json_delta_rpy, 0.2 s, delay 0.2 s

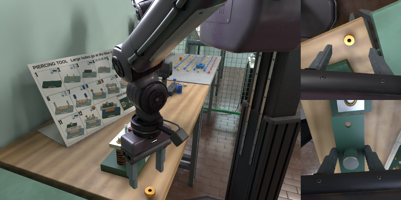R 265 -146 144, 0 0 -100, 85 -52 0, 52. L 354 178 66, 0 0 -100, 86 50 0, 72. Base. Camera 422 571 427, -17 -90 -39, -98 19 0

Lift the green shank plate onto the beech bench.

{"right": {"position": {"x": -22.2, "y": -32.4, "z": -28.1}, "rotation": {"roll": 0.3, "pitch": -0.1, "yaw": -0.5}, "grip": 0.38}, "left": {"position": {"x": 3.7, "y": -1.6, "z": 14.7}, "rotation": {"roll": -0.1, "pitch": 0.0, "yaw": -21.4}}}
